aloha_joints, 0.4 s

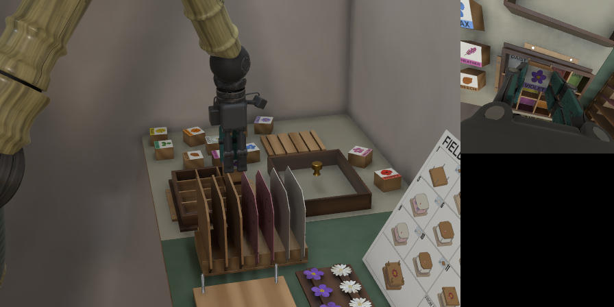R joints 141 1 6 111 -8 -31 47, 695 -179 87, -1 0 -100, -59 -81 0, 45. Torso joints 633. Base. Camera -394 -1237 832, 64 63 -43, 69 -73 -4
[2.464, 0.016, 0.097, 1.936, -0.137, -0.539, 0.819, 0.40, 0.633, 0.000, 0.000, 0.000]

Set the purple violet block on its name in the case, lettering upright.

[2.456, 0.013, 0.097, 1.937, -0.136, -0.529, 0.820, 0.31, 0.633, 0.000, 0.000, 0.000]
